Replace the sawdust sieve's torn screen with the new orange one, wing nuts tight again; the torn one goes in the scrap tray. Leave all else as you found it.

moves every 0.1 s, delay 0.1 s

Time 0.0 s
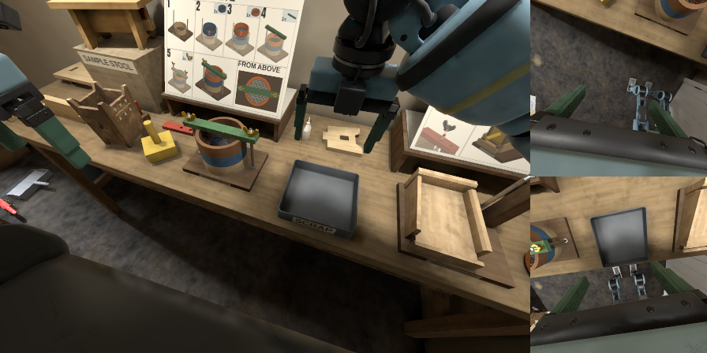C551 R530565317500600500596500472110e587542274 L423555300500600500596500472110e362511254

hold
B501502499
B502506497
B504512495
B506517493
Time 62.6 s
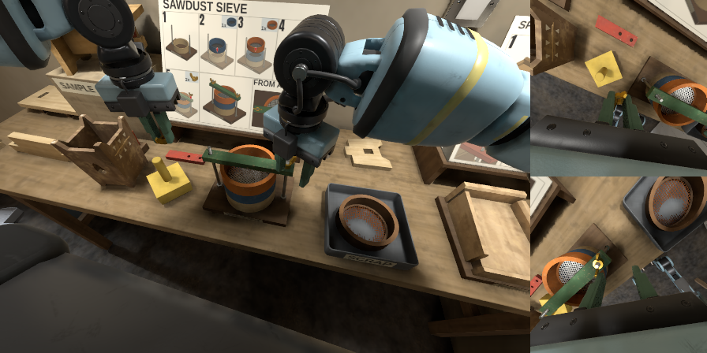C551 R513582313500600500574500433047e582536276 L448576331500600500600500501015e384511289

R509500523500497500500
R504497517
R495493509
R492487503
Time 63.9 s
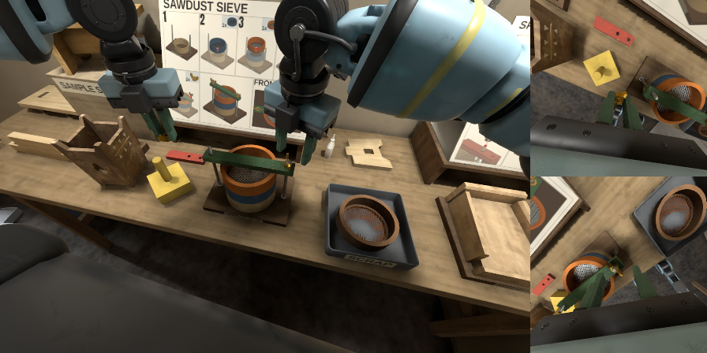C551 R515576320500600500576500436048e578532276 L450574331500600500600500501015e386509290

R531500484 L543503501
R529499485 L537509501
R522499488 L522513501
R514499492 L507515500
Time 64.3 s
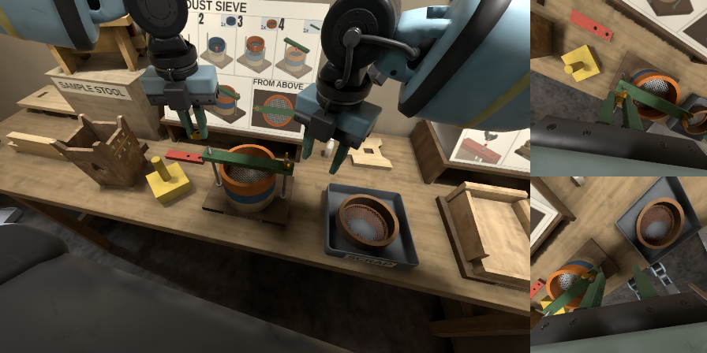C551 R526575314500600500576500435048e592532271 L466573331499600500600501501015e401504297

R506499496 L499511500e499507504
R501500499
hold
hold
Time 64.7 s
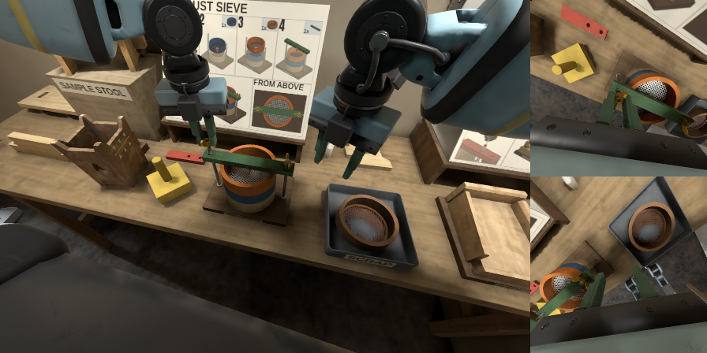C551 R532575311500600500576500436048e596532269 L470578331500600500600500501015e402506299

hold
hold
L500501499
L500503499500499500500
L500504500500496500500
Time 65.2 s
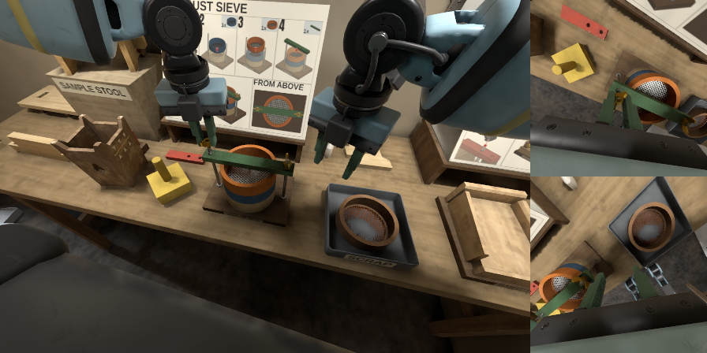C551 R532575311500600500576500435048e596532269 L470578331500600500600500501015e402507299

L500504500500493500500
L500504500500490500500
L500504500500489500500
L500502500500493500500
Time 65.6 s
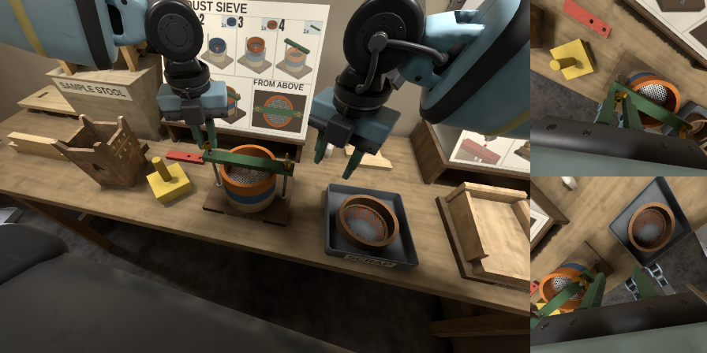C551 R532575311500600500576500435048e596532269 L470580331500600500599500511015e402507299

hold
hold
L500504500
L500507500
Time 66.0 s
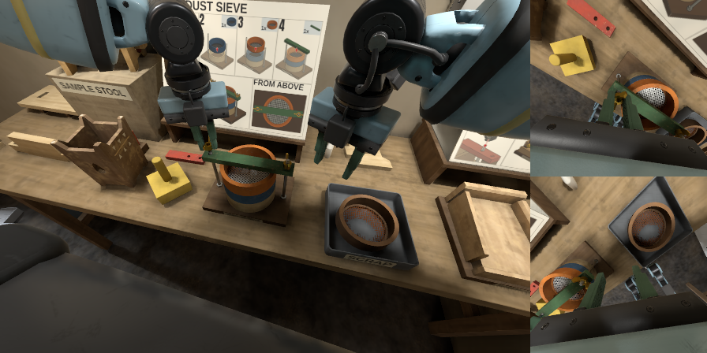C551 R532575311500600500576500435048e596532269 L470581331500600500598500517015e402506299

L500508500
L500505500500504500500
L500503500500522500500
L500501500500542500500
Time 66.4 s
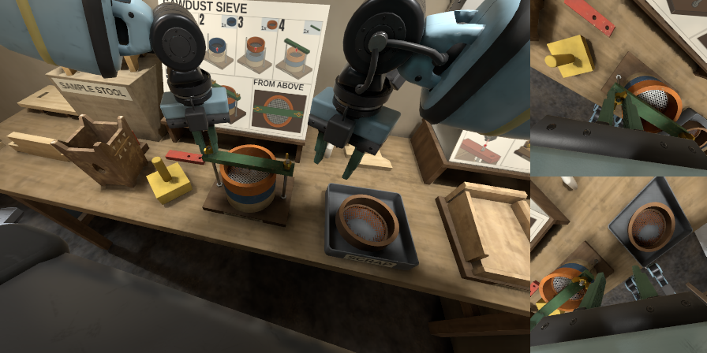C551 R532575311500600500576500435048e596532269 L470583331500600500599500515015e403507299

L500500499500551500500
L500500499500553500500e495511503
L500500499500553500500
L500500499500549500500
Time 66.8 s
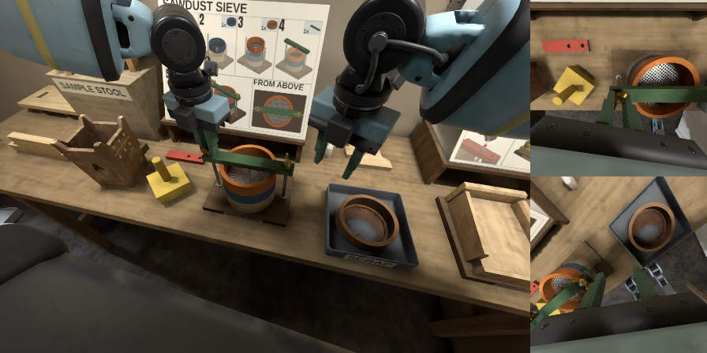C551 R532575311500600500576500435048e596532269 L470584331500600500585500447015e401511300

L500500499500530500500
L500500499500510500500
hold
hold
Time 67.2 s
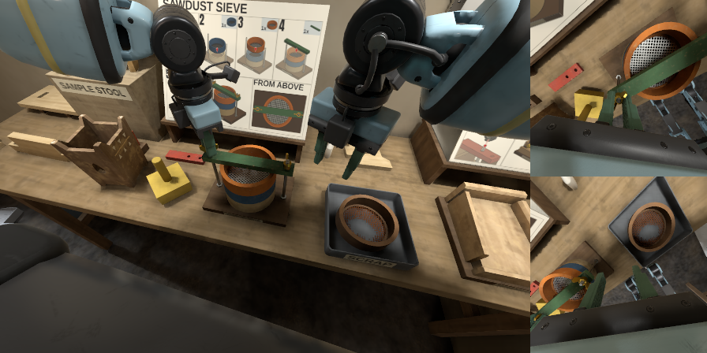C551 R532575311500600500576500435048e596532269 L470584331500600500552500414015e401513301

L500500499500500500533
hold
hold
hold
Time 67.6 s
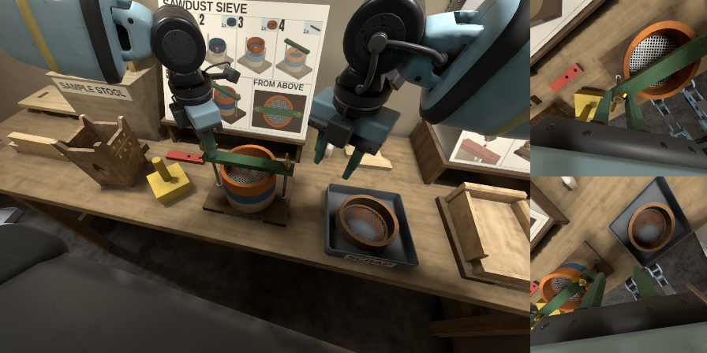C551 R532575311500600500576500435048e596532269 L470584331500600500551500414025e401513301

hold
hold
L501497498
L504491494
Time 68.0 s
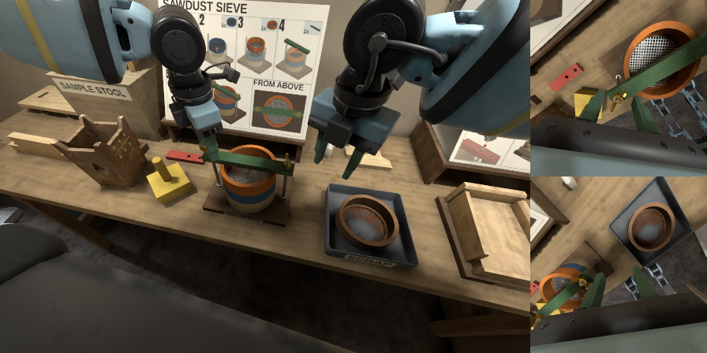C551 R532575311500600500576500435048e596532269 L470584331500600500551500414048e401513301

L511490495500499500500
L519495501500498500500
L522499500500497500500
L519500490500496500500e513499505
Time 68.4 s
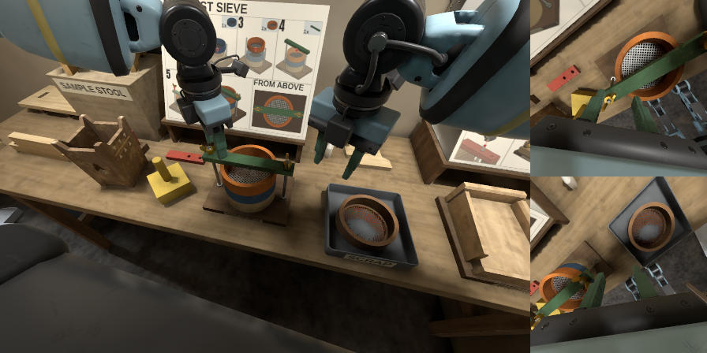C551 R532575311500600500576500435048e596532270 L475581330500600501553500415048e404510302

L509499481500496500500
L496500477500497499500
L485500480500497499500
L477501487499496500500
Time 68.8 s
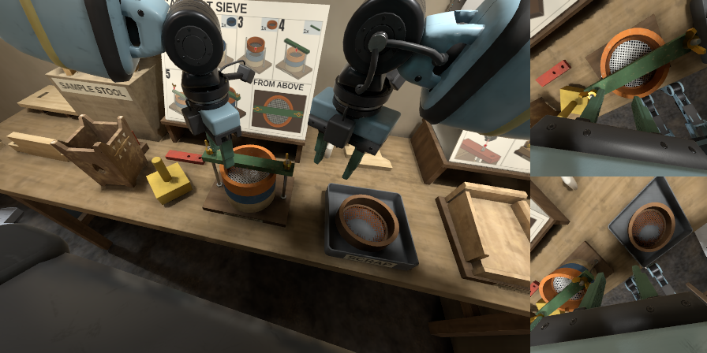C551 R532575311500600500576500435048e596532269 L478581322501600501557501418049e406509302

L476501497499496501500
L481501510500496500500
L491501520500496500500
L504501525500496501500
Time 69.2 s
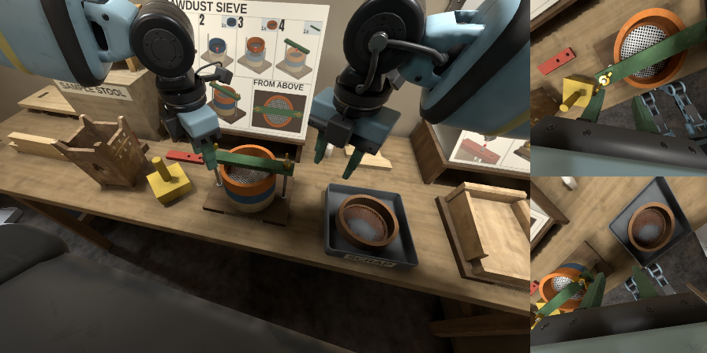C551 R532575311500600500576500435048e596532270 L469581323501600501562500422047e398510298

L516501523500496501500
L524501516500496500500
L525500504501497499500
L521500491501497500500
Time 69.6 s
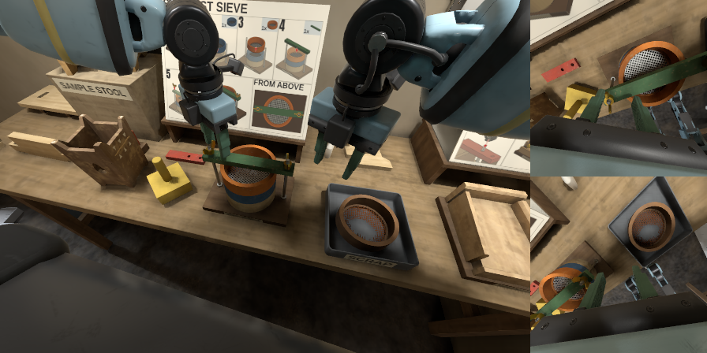C551 R532575311500600500576500435048e596532269 L476581331500600500567500426048e405510302

L511500481500497500500e504498501
L499500475500497499500
L487501478500496499500
L479502485500496500500
